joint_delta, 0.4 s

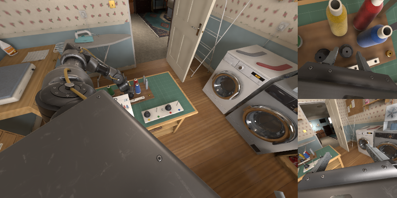R joints -36 26 40 136 -41 7 -133, 371 -359 1135, 88 47 -7, 47 -88 0, 110. L joints 64 73 -114 97 -25 -33 -41, 418 581 867, 34 24 -91, 58 -82 0, 55. Torso joints 893. Base. Head 43 54. Camera 104 50 1579, 43 40 -81, 68 -73 0

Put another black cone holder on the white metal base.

R500500500500500500499500 L458471497457550509490500 B500500500 E499500
